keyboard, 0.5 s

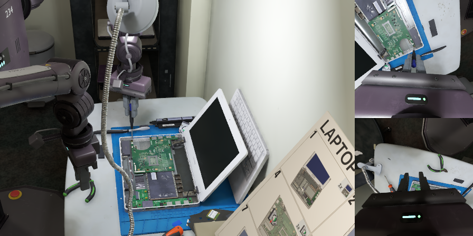R -195 767 789, 0 100 0, -47 0 88, 26. L -106 793 1108, 1 100 0, -93 1 37, 11. Base. Camera 916, 2 59 81, 100 -4 0

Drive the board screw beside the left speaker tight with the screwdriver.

L> d1 q63 x11
